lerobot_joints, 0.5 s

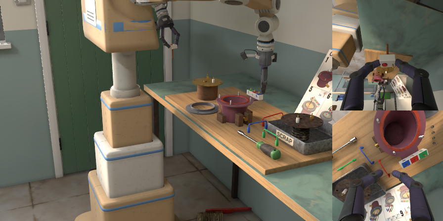R joints 95 53 -111 87 -67 5 67, 417 -398 161, 6 8 -100, 53 84 9, 20, tips 0 -19 146, 0 18 147. L joints 84 71 -91 124 -59 6 -23, 331 268 219, 13 -46 -88, 97 26 0, 31, tips 0 24 146, 0 -23 146. Torso joints 626. Base. Camera -440 -1599 591, 34 88 -34, 93 -37 -1
{"right_j1.pos": 94.6, "right_j2.pos": 52.7, "right_j3.pos": -111.1, "right_j4.pos": 87.2, "right_j5.pos": -67.3, "right_j6.pos": 5.1, "right_j7.pos": 67.0, "right_grip.pos": 16, "right_thumb_x.pos": 0.0, "right_thumb_y.pos": -18.8, "right_thumb_z.pos": 145.9, "right_index_x.pos": 0.0, "right_index_y.pos": 17.7, "right_index_z.pos": 146.6, "left_j1.pos": 84.1, "left_j2.pos": 71.0, "left_j3.pos": -90.8, "left_j4.pos": 123.6, "left_j5.pos": -59.0, "left_j6.pos": 5.8, "left_j7.pos": -22.5, "left_grip.pos": 24, "left_thumb_x.pos": 0.0, "left_thumb_y.pos": 24.0, "left_thumb_z.pos": 145.6, "left_index_x.pos": 0.0, "left_index_y.pos": -23.2, "left_index_z.pos": 146.4, "t1.pos": 626.3, "forward.pos": 0.0, "left.pos": 0.0, "turn_left.pos": 0.0}

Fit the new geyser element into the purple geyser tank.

{"right_j1.pos": 94.1, "right_j2.pos": 32.7, "right_j3.pos": -109.4, "right_j4.pos": 94.2, "right_j5.pos": -69.3, "right_j6.pos": 2.7, "right_j7.pos": 68.4, "right_grip.pos": 16, "right_thumb_x.pos": 0.0, "right_thumb_y.pos": -18.7, "right_thumb_z.pos": 146.0, "right_index_x.pos": 0.0, "right_index_y.pos": 17.6, "right_index_z.pos": 146.6, "left_j1.pos": 84.0, "left_j2.pos": 71.1, "left_j3.pos": -90.9, "left_j4.pos": 123.6, "left_j5.pos": -58.9, "left_j6.pos": 5.7, "left_j7.pos": -22.6, "left_grip.pos": 12, "left_thumb_x.pos": 0.0, "left_thumb_y.pos": 12.2, "left_thumb_z.pos": 141.8, "left_index_x.pos": 0.0, "left_index_y.pos": -7.1, "left_index_z.pos": 140.8, "t1.pos": 627.1, "forward.pos": 0.0, "left.pos": 0.1, "turn_left.pos": 0.0}
